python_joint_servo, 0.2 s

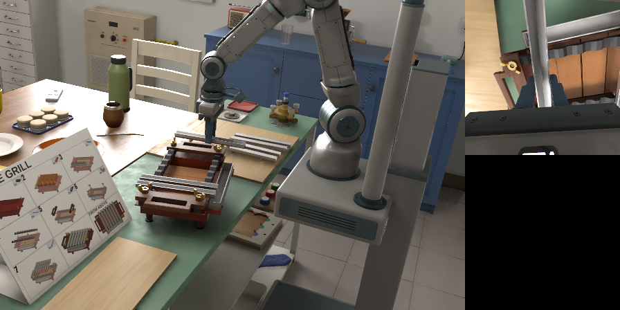R joints -29 13 -11 125 3 42 8, 420 127 183, 0 -1 -100, -15 99 -1, 23. Torso joints 501. Base. Camera -164 1429 802, 33 -84 -43, -92 -39 7
arm.servo_j([-0.514, 0.229, -0.190, 2.190, 0.055, 0.733, 0.141])
arm.gripper.move(0.023)
torso.move(0.501)
base.move(0.000, 0.000, 0.000)

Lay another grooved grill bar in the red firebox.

arm.servo_j([-0.590, 0.281, -0.143, 2.110, 0.054, 0.755, 0.224])
arm.gripper.move(0.000)
